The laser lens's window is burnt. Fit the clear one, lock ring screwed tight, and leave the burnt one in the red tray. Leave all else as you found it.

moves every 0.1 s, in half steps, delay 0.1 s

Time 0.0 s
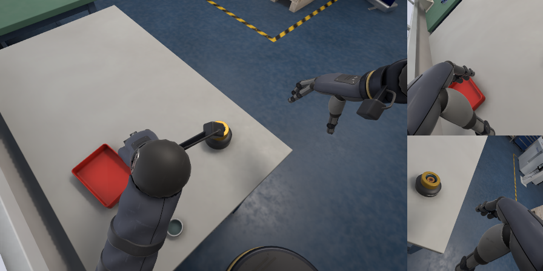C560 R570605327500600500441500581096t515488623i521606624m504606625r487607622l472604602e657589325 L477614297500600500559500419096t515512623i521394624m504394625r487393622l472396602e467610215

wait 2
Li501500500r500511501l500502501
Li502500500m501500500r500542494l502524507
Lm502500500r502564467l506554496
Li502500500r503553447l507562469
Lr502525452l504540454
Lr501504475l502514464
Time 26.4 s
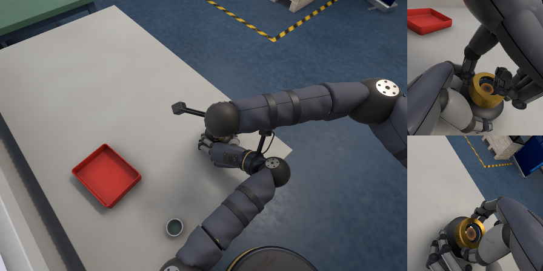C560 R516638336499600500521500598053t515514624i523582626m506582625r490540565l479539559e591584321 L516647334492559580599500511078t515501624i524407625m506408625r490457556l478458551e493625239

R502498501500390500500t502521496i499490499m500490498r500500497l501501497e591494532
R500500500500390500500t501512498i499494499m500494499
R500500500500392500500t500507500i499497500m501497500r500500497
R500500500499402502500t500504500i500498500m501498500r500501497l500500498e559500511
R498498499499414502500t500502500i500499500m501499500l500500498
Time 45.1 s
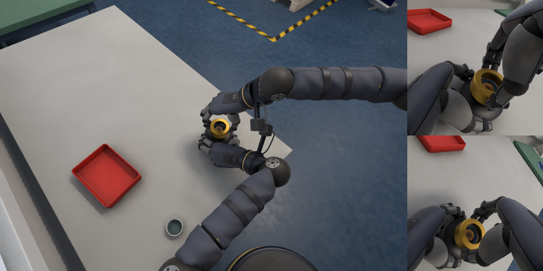C560 R517635336500600499404500528053t515512624i524580625m506581625r490541557l478540552e620586329 L516647334491559580599500511078t515501624i524407625m506408626r490457556l478458551e493624239

Rt502527495
Rt502524496i499489499m500489498 Lt503460496i499525499m500519497
R498496499t501522497 Lt501481501i499511501m500509500
R498492499t501520497i499490499m500490498r499501499 Lt500501500i500499500m500499500
R500484500t501518497i499491499m500491498 Lt500502500i500498500m500498500
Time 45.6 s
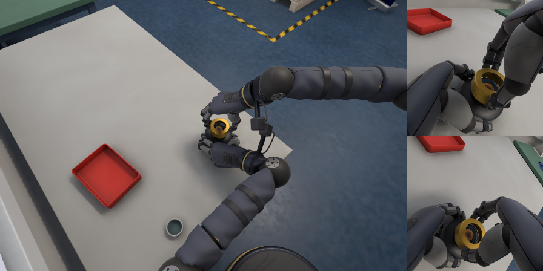C560 R516635336500600499404500528052t515513624i524580626m506580625r490543557l478541551e620586329 L516647334491559580599500511079t515501624i524407625m506408626r490457556l478458551e493624239

R502476501t501516498i499493499m500492499 Lt500502500i500497500m500497500
R512472502t501515498 Lt500503500i500496500m500496500
R524474502500502500500 Lt500506499i500493500m500491500r500501502l500501501
R546482505500504500500t501516498e543484502 L500498500497500500500t500505500m500493500r500502506l501502505
R566492506500506500500t501517498i499492499 L500494500493502499500r500501505l500502503
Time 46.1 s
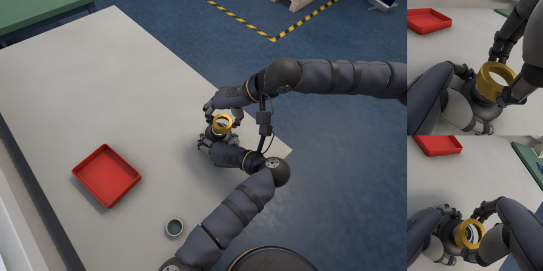C560 R519629336500600499404500528053t515513624i524580625m506581626r489543556l478542551e623583330 L516648334492559580599500511090t515506624i524401625m506402626r490457556l478458551e493624239

R580500507500508500500 L500484503486506498500r500501503l501502505
R587506508500508500500 L499478504479508500500r500500502l500500503
R583506507500506500500 L499474504472510500500m500499499r500500502
R573506507501506498500 L499472504467512499500t500497500i500502500m500500499r500501505l501500503
R553504505 L498472506466514500500t500488500i500510500m500509499
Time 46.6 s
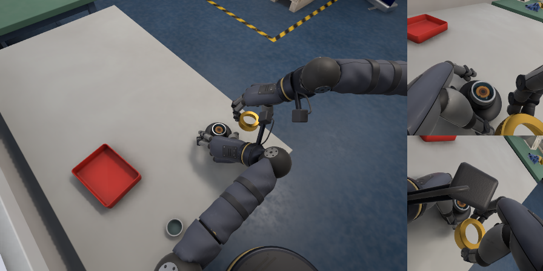C560 R540629338499600500406499535053t515513624i524580625m506581626r489543556l478542551e643583329 L516644334497571570600500505096t515509624i524398625m506398626r490459562l478460557e492619241

R534502503498502499500 L498474506466514500500t500487500i500512500m500512500
R516502500498502499500 L499476507465512502500t500488500i500511500m500513500
R504500501 L499478507465512502500i500511500m500513500
L499480507466512503500t500493500i500504500m500505500
L499482507465514504500t500494500i500504500m500505500e521454525
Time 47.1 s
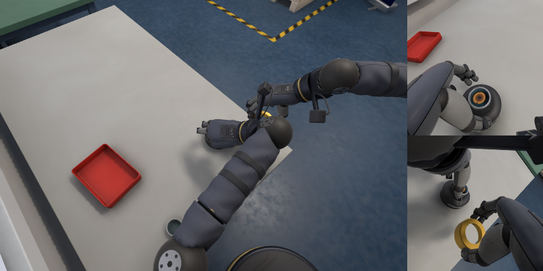C560 R549629339500600500407500537053t515513624i524580625m506581626r489543556l478542551e651584327 L516638335504590543600500492067t515495624i524412626m506412625r490460566l479461559e494609247

L501480508465514504500t500496500i499500500m500501500e521438525
L501480508466512506500t500486499i499507499m500507499r500499498l500500499e525426526
Re501492498 L502482507468512507500t500499500i500500499m500501500r500499500l500500501e532430524
L500484506474510507500i500501500m500501500e531448519
L500488503481508505500r500500501l500500501e525464513
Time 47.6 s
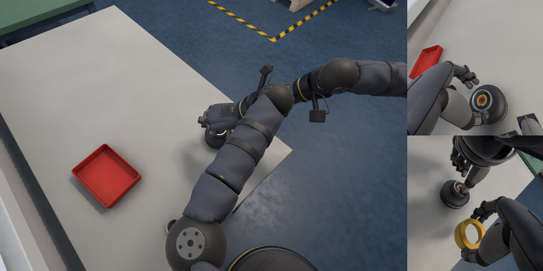C560 R548629339500600500407500537053t515513624i524580625m506581626r489543556l478542551e651583327 L516633336502599511598500480048t515483624i523419625m506419624r490459565l479461559e501592255

Rt502517498i498492499m500491498 L500492503487506502500e518476510
L499496502493502502500e513488503
hold
hold
Rt501519497i499491499
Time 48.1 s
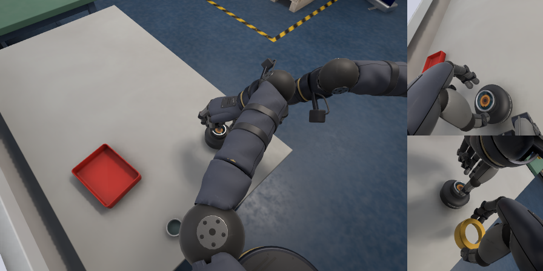C560 R549629339500600500407500537053t516513624i523580625m506580625r489543556l478542551e651583327 L516632336500600500597500476056t515488624i523417625m506418625r490459566l479461560e506586257

Rm500491498
L500506500
L500514500
L500522500
L500528500t500498500i500501500m500501500
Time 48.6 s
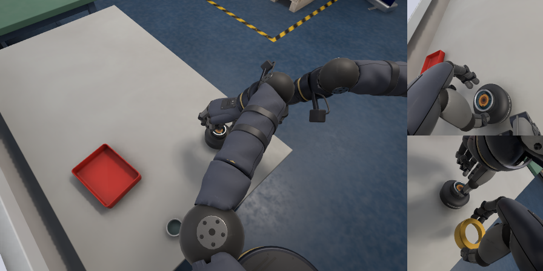C560 R548629339500600500407500537052t516513624i523580625m506580625r489543556l478542551e651583327 L516634336500600500597500476056t515488624i523417625m506418625r490459566l479461560e506587257

L498524499t500494500i500510500m500510500
L500514500i500511500
L500506500t500495500i500505500m500505500
R501500498 Lt500496500i500504500m500503500
Lm500499500
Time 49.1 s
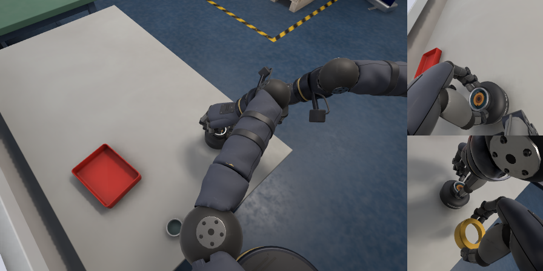C560 R548629339500600500407500537052t516513624i523580625m506580625r489543556l478542551e651583327 L516638336500600500597500476042t515483624i523426626m506426625r490459566l479461560e506590257

Lt500496500
Lt500490499i500505499m500505499r500500499l500500499
Rt500519497 Lt502474494i499513497m500513497r500500497l500500497
Lt503466489i498518495m500517494l501500497
L500498500t503468489r500500497
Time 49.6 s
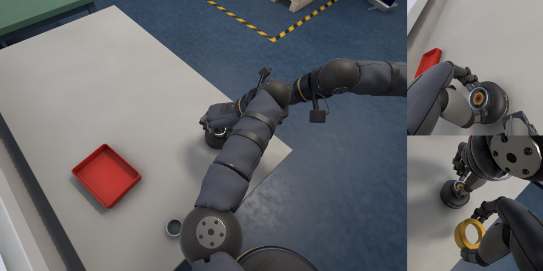C560 R549629339500600500407500537052t516513624i523580625m506580625r489543556l478542551e651583327 L516638336500600500597500476037t515479624i524428625m506426625r490459564l478461558e506590257

L500494500t503468489i498519495m499519493r500500497l501499498
L500484500t503470491m499519494l501500498
L500474497t502476494i498515497m500515496r500500497l500500498
L494472495t502484497i498510498m501509498r500500497l500500498
L481474492500498500500t501490498i498506499m501506499l500500498
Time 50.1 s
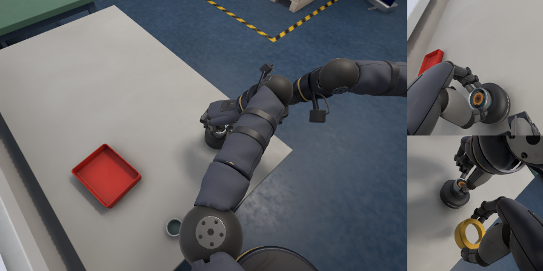C560 R549629339500600500407500537052t515513624i523580625m506580625r489543556l478542551e651583327 L516634336500600500597500476036t515479624i525429625m505428625r490460561l479460555e506589257

Re500500500 L463480485500494500500t501492499i498505499m500504499r500499497l500499498e472482487
L444488476500490500500t501494499i499504499m500503499l500499498e458472478
L428498468500486500500t501494499e451480474
L414502462500484500500t501491499r500499500e445494469
Rt500518498 L410506461500484500500t501487498i499506499m500505499e445502466
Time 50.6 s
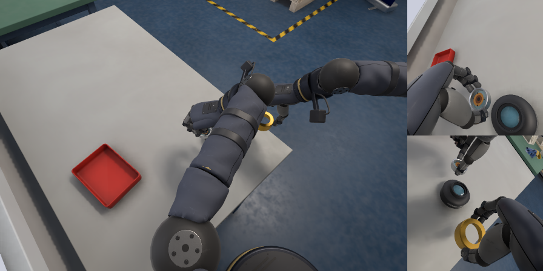C560 R549629339500600500407500537052t515513624i523580625m506580625r489543556l478542551e651583327 L502631330500600500599500485038t515482625i524429625m506428625r490459557l478459552e497584252

L407508461500482500500t502481496i498509498m500508498r499499500e449502465
L409510460498482499500t502480495i498510498m500509497r499499499l500499499
L410508461498484499500t502481496
L410508461500484500500t501483496r500499499
L410510461500482503500i499510498r500499499
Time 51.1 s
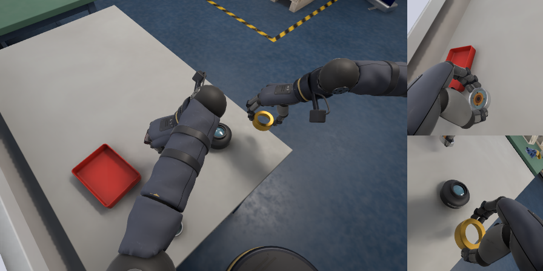C560 R549629339500600500407500537053t515513624i523580625m506580625r489543556l478542551e651583327 L477633319501600500600499501037t516480624i524428625m506428625r490458557l478458551e483585242

L410510461499482502500t501484497m500508498
L410510461500484500500t501483497e470500470
L409510462500484500500e473498467
L410508461500482500500e478500471
L417508464500484500500t500484497i499508499m501507498
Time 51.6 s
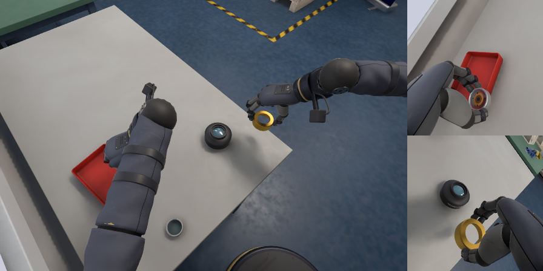C560 R549629339500600500407500537053t515513624i523580625m506580625r489543556l478542551e651583327 L452636308500600500599500517037t516481624i524429625m506428625r490457556l478458551e474586232

L428508468502486501500t500485497
L447506476500490500500t500486497m501506498
L466502484499494502500t501488498i498507498
L482500493t501490499i498506499m500505499
L494500498t501490499
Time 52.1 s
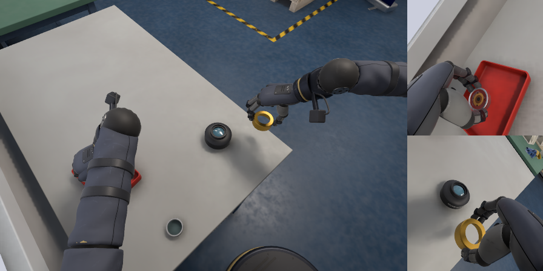C560 R549629339500600500407500537053t515513624i523580625m506580625r489543556l478542551e651583327 L437638301500600500596500527037t515481624i524429626m507428625r490457556l478458551e470587228

Lt501488498i499506499
hold
Lt501490499i500505499m500504499
L500504500t501491499
L500512500
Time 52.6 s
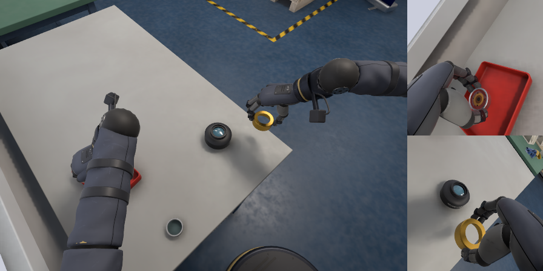C560 R549629339500600500407500537053t515513624i523580625m506580625r489543556l478542551e651583327 L436638301500600500596501527038t515481625i524429626m506428626r490457556l478458551e470587228

L500524500t501492499i499504499m500503499r500501501l501500501
L500532500l501501501
L501534498t501493499r500501502l501501502
L501528498501500498500
L500516500t500497500i500502500m500501500r500499500l500499500
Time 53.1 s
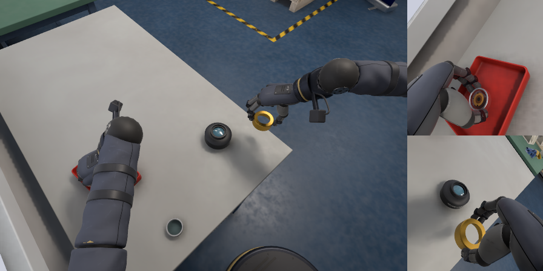C560 R549629339500600500407500537053t515513624i523580625m506580625r489543556l478542551e651583327 L436645301500600500596500527038t515482625i524429626m506428625r490458558l479459552e471591228

L500508500t500501500i500499500m500499500r500500499l500499499
Lt500502500i500498500m500498500
L500500500500498500500t500503500i500497500m500497500r500500499
L500492500t500504500i500496500m500496500
Rt501519497 L501480498t500507500i500490500m500491500r500500502l500501501
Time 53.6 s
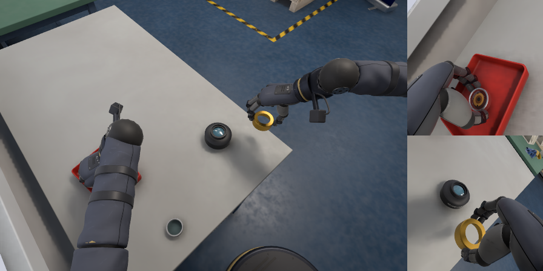C560 R549629339500600500407500537053t515513624i523580625m506580625r489543556l478542551e651583327 L436647301500600500596500528043t515484625i524426626m506425626r490458557l478458552e471592228

L504464495t500505500i500492500m500493500r500501504l501502505e495478496
L509454492500498500500t500502500e494472492
L530460480500494500500r500503504l500501502e488478487
L554478467500488500500r500502504l500500502e484492476
L569488456500484500500e482498472
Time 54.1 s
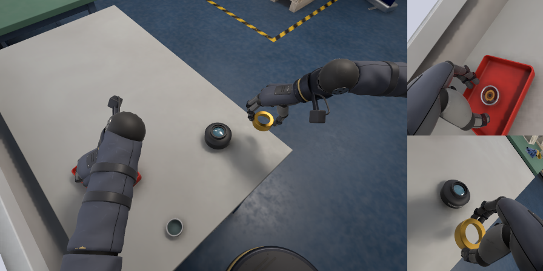C560 R549630339500600500407500537052t515513624i523580625m506580625r489543556l478542551e651583327 L441638298500600500595500531056t515489625i524418626m506418626r490460562l479460556e469588226

Re500498500 L582498446500482500500e485490474
Re501498498 L587504443498480499500r500500502l500500502e488474480
L590504443498478499500r500499502e494458485
L589508444500480497500e498458490
L587512443500480497500e503456497
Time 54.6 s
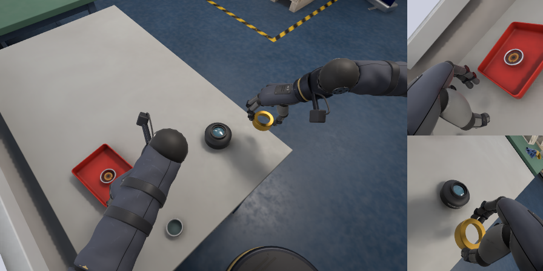C560 R549629339500600500407500537052t515513624i523580625m506580625r489543556l478542551e651583327 L464638284499600501588500547056t515489625i524418626m506418626r490460566l478460559e466582219

L585516443498480499500l501501501e509454505
L582516446498480499500e515454513
L566514459497484497500e517456514
Re500508500 L544510472497490497500e517464514
L523504485498494499500e509476505
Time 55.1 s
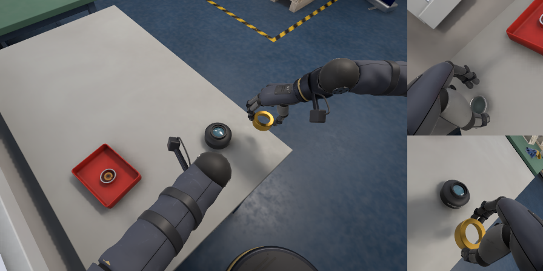C560 R549629339500600500407500537052t515513624i523580625m506580625r489543556l478542551e651582327 L484642271499600501579500561056t515489625i524418626m506418626r490460566l479461560e468570220

L508502494
L501500498
hold
hold
L501506496
L499514492e500496497
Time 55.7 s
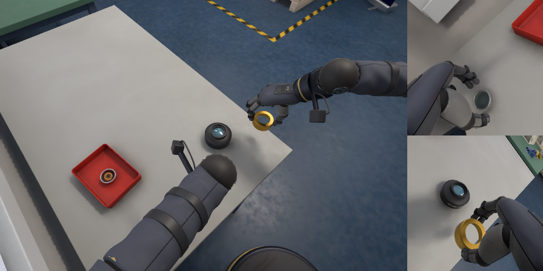C560 R549629339500600500407500537052t515513624i523580625m506580625r489543556l478542551e651583327 L486642270500600500578500562056t515489625i524418626m506418626r490460566l479461560e469567221

L499522492e504488501
L501526493i500501500m500502500e503492503
L501522496t500491500i500510500m500511500
L501514498t500495499i500502499m500503499r500500499
L500506500t500501500i500501500m500501500r500500499
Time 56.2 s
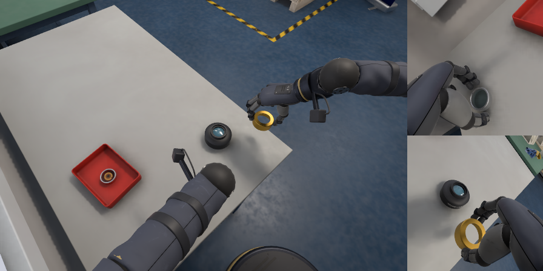C560 R549629339500600500407500537052t515513624i523580625m506580625r489543556l478542551e651583327 L486648268500600500578500562047t515485625i524422626m506423626r490460566l479461560e470567222

L500502500t500496500i500505500m500504500r500500499
Lt500496500i500505500m500505500r500500501
L500500500t500495500i500506500r500500501
hold
Lt501482496i499509498m500508497r500500498l500499498
Lt503468490i498516496m499515495r500500497l500500497
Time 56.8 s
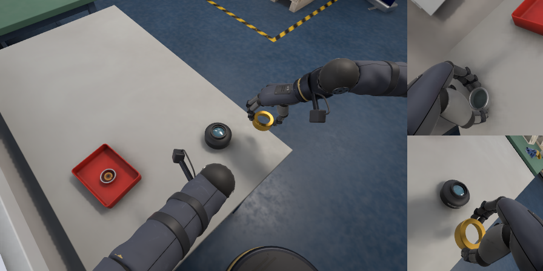C560 R549629339500600500407500537052t515513624i523580625m506580625r489543556l478542551e651583327 L486648268500600500578500562040t515482625i524427626m506427625r490460566l479461560e470567222

L500496500t504462487i498519495m499518494
L500492500t503467489i498517495m499516494r500500497l501500497
L503486505500504497500t502471491i498517496m500516495r500500497
L507480516498508499500t501476493i498514497m500513496l501499497
L516476534500514500500t501482496i498510498m500509498r500500497
